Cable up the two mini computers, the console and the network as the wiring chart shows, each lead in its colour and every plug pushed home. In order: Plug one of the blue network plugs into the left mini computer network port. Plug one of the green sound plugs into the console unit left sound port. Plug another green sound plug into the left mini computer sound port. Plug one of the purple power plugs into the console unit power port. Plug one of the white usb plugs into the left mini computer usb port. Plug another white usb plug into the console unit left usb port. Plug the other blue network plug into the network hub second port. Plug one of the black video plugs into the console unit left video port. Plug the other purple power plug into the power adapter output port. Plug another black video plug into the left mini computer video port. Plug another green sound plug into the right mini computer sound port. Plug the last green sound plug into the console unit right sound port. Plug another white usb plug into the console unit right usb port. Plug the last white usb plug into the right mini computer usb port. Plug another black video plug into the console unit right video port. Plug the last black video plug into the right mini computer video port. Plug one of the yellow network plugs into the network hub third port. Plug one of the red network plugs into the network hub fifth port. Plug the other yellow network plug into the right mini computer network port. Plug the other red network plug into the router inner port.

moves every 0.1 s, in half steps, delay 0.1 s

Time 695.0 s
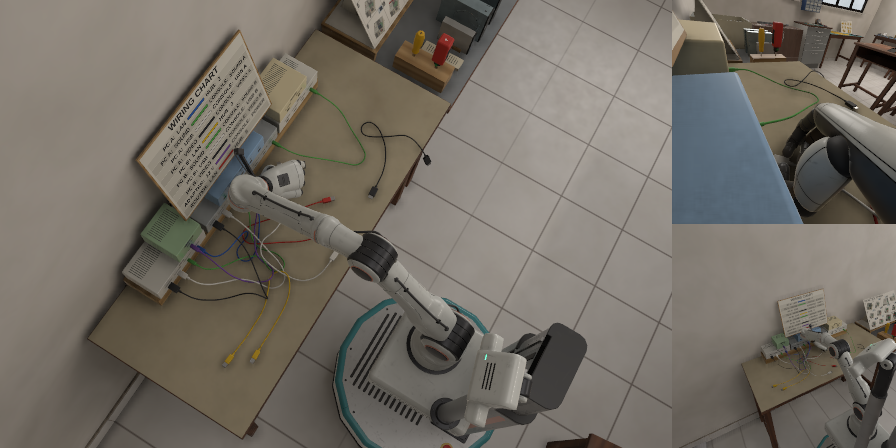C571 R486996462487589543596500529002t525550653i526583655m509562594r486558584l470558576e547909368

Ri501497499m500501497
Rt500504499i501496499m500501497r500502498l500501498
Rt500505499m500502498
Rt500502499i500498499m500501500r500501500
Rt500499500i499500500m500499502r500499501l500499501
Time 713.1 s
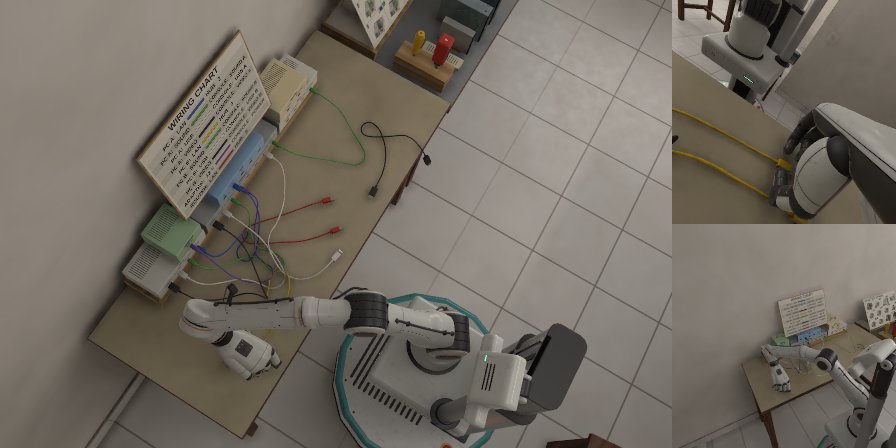C571 R474994321502600502586500448013t524542654i524591656m509562605r486557594l470555585e542904333

hold
R503498500
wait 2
R501500501
hold
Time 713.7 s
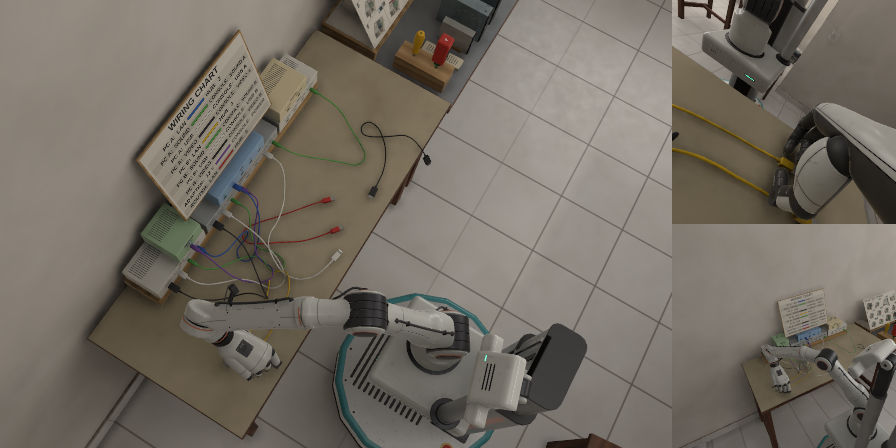C571 R474996321502600502586500448013t524542654i524591656m509562605r486557594l470555585e542904333

R503502500
R503502500
hold
Ri500500501
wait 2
Rt500505500i500496500
Ri500495500
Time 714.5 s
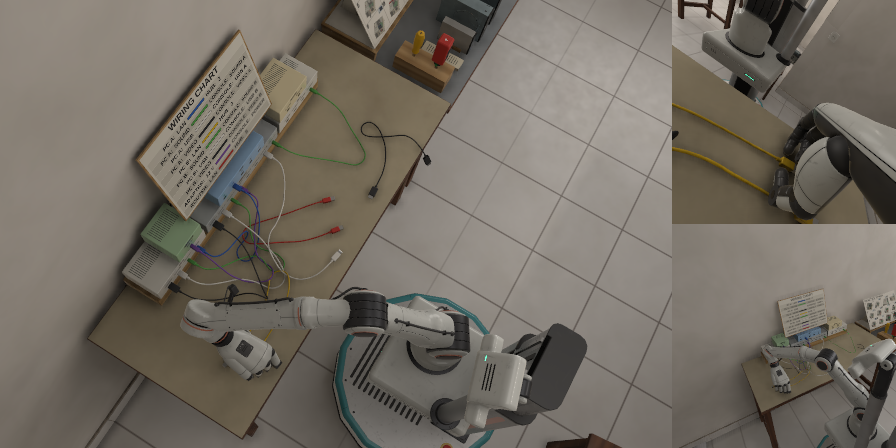C571 R474996321502600502586500448013t524542654i525591656m509562605r486557594l470555585e542904333

hold
Rt500502500i500496500
Ri500496500
Rt500502500i500496500
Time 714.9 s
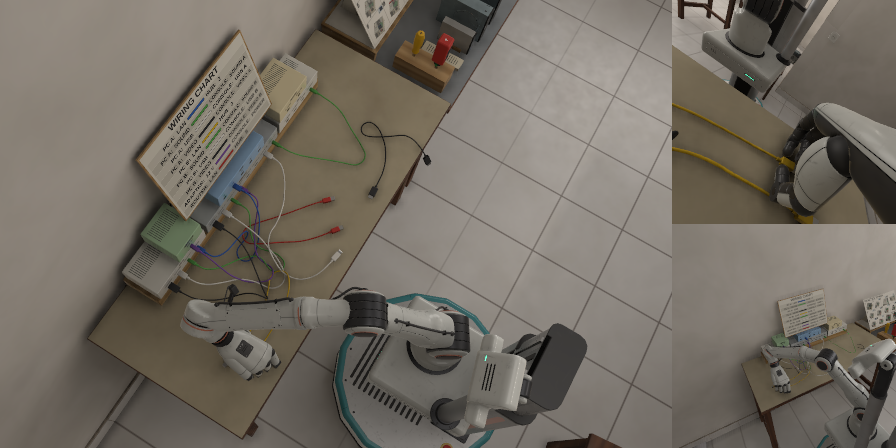C571 R474996321502600502586500448006t524547654i525586656m509562605r486557594l470555585e542904333

Rt500503500i500496501
Rt500504500i500496501
Rt500499500i500499500
R501502501t501502498i501498498m500500499r500500499l500500499
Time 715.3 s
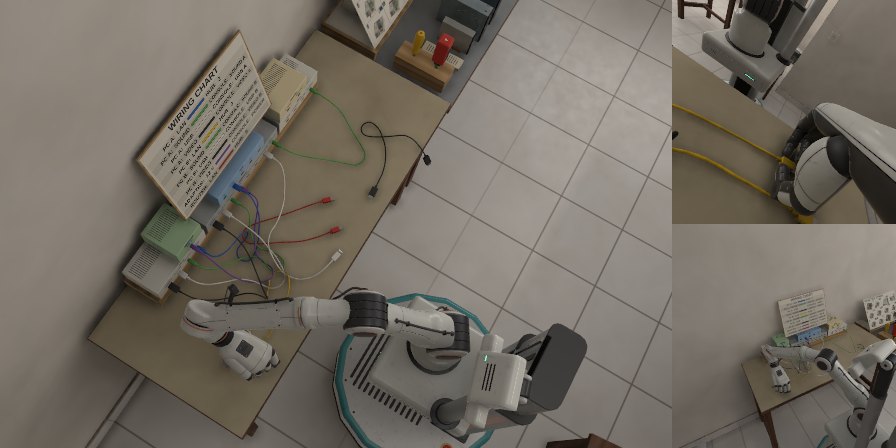C571 R474996321502600502585500448001t524550655i525582657m509562605r486557594l470555585e542904333

Rt501505497i501495497m500500496r500500496l500500496
Rt501508496i501493496m500500495l501500496
Ri501493497m500500495r500500496l501501496
Rt501507498m500500496r500500496l501501496
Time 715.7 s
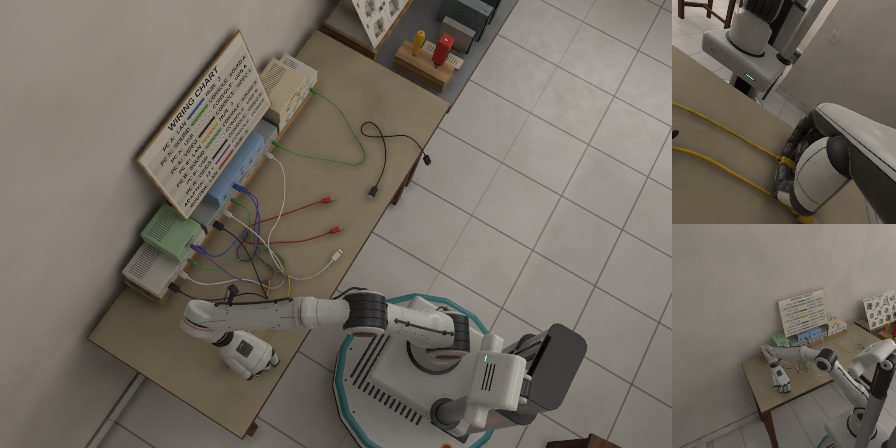C571 R474997321502600502586500448000t524551653i526581655m509562601r486557590l470555581e542904333

Rm500500496r500500496
Rm500500496r500501496l500501497
Rt501507497i501493497m500500496r499501496l500501497
R503498500m500500496r499501496l500501497
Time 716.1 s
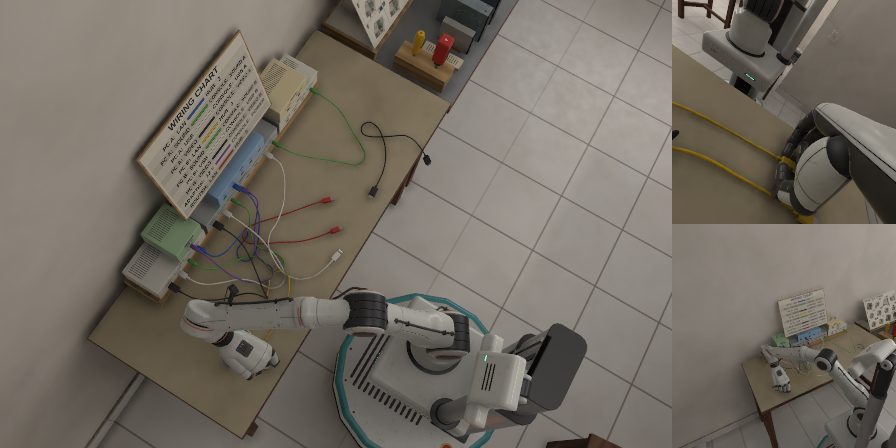C571 R474997321502600502586500448000t524551654i526581655m509562596r486557586l470557577e542904333

Rm500500496r499501496l500501497
hold
Rm500501497r500502498l500501498
R504486501499498501500t501511495i502489495r500502499l500501499
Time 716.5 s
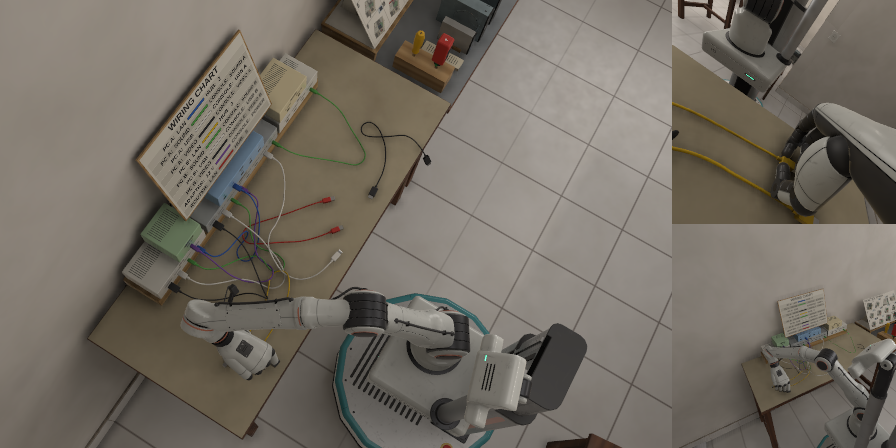C571 R474997321502600502586500448000t524551654i526581655m510562591r486559581l469558573e542904333

R506464503499496501500t501513494i502487494m500501499r500502499
R512446511499488501500t502514494
R520444519499474501500
R534452531497466500500i503487493
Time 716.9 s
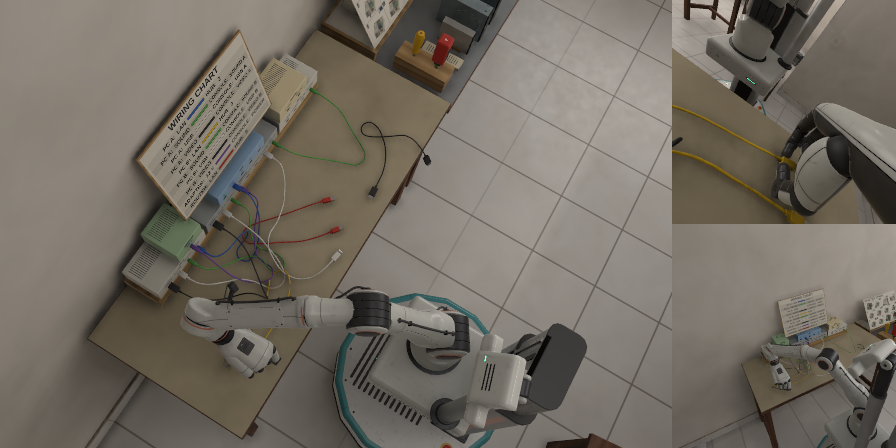C571 R475990322500600501588500452000t524551654i526581656m509564589r486561580l469559572e544902333

R545460548499464499500
R552466565500464500500
R555470573501462499500
R558472576503462497500
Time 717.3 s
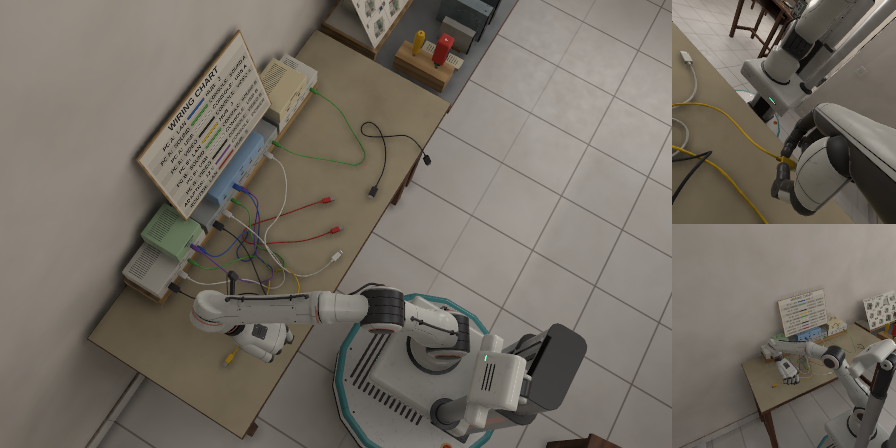C571 R483981332498600499597501477000t524552654i527581656m509564589r486561580l469559572e552895334

R559474577503462497500
R558474579503462497500
R558476579504462496500
R553480572504464496500
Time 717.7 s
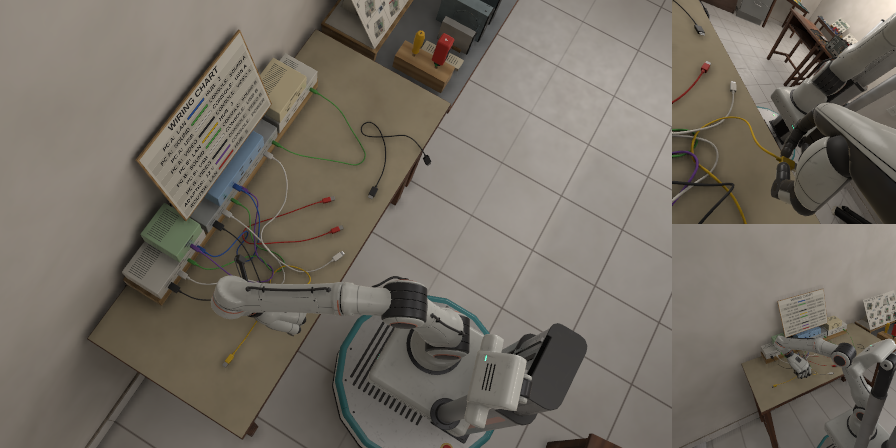C571 R495975348498600498600502506000t524552654i527581656m509564589r486561580l469559572e565888335

R549486568504464498500
R544490564504462498500
R540496560504462498500
R537500560503462497500
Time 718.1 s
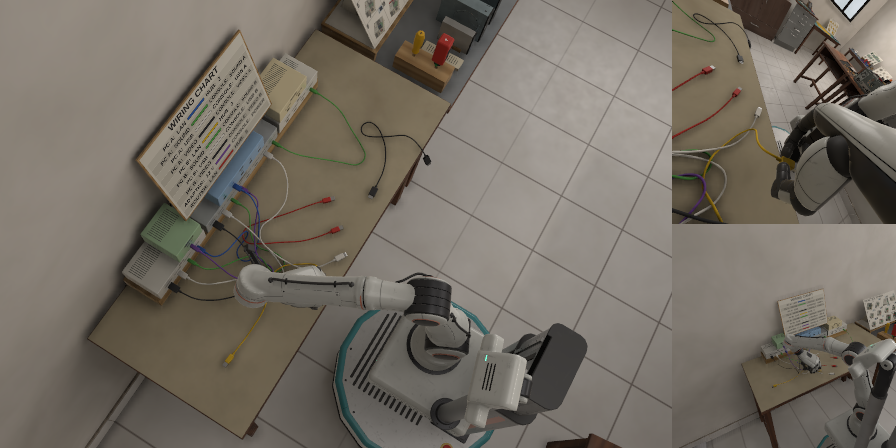C571 R505972363499600498594502534000t524552654i527581656m509564589r486561580l469559572e577883336

R536502555503462497500
R534502554504462498500
R534502554503462500500
R536502555503462500500
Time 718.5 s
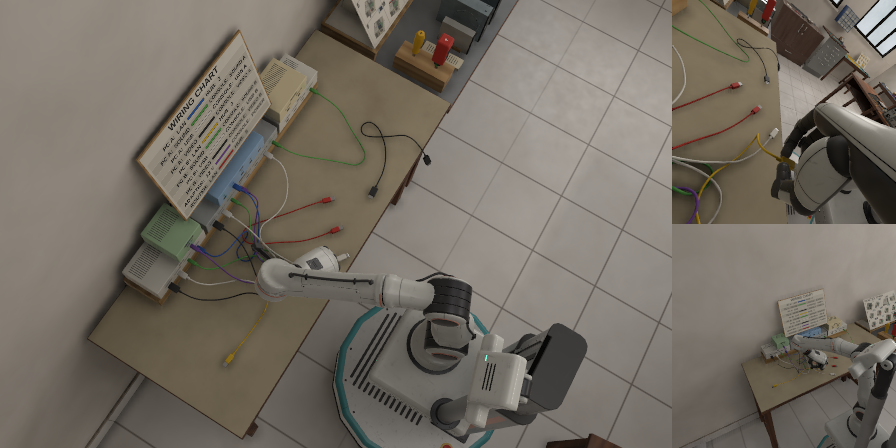C571 R513972375500600499581501559000t524552654i527581656m509564589r486561580l469559572e587880335

R536502555503464500500
R534502554503464500500
R533502553503464500500
R533502553504462501500
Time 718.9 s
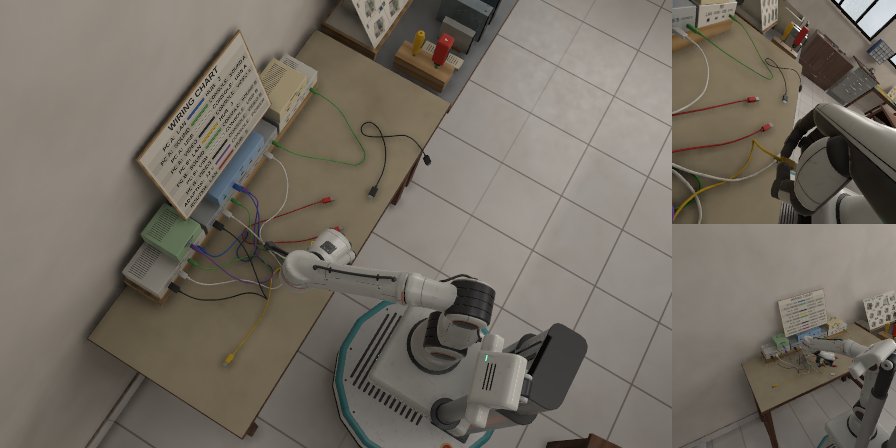C571 R520973387500600498561501579000t524552654i527581656m509564589r486561580l469559572e599879333

R531504551504462501500
R530506550503462500500
R524508547503462500500
R523512543503462503500
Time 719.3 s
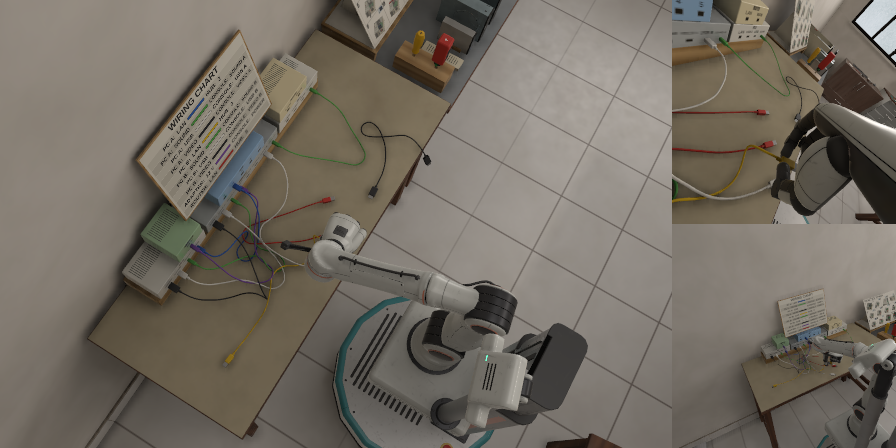C571 R526974398501600499536501593000t524552654i527581656m509564589r486561580l469559572e610879329

R520514540503464503500
R517512538504464501500
R517512538503462500500
R517514538501462501500
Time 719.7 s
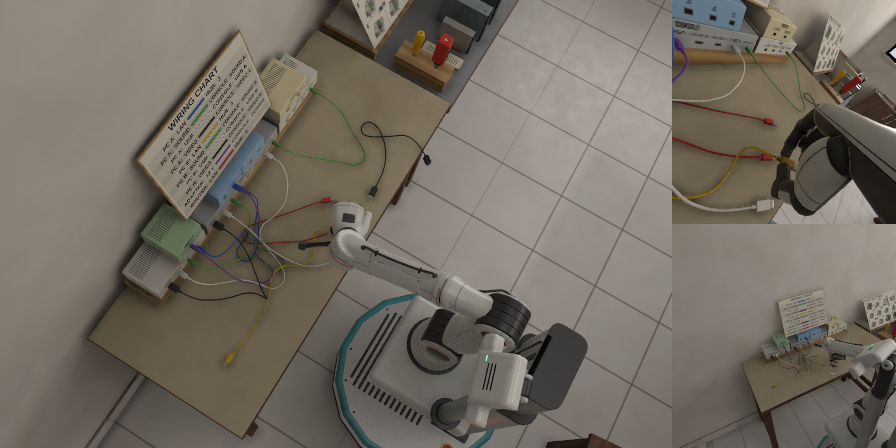C571 R530977407501600499508501600000t524552654i527581656m509564589r486561580l469559572e617880324

R515514539503462503500t503513494i501486492
R515514536503464503500
R515514536503464503500
R515514536503464503500
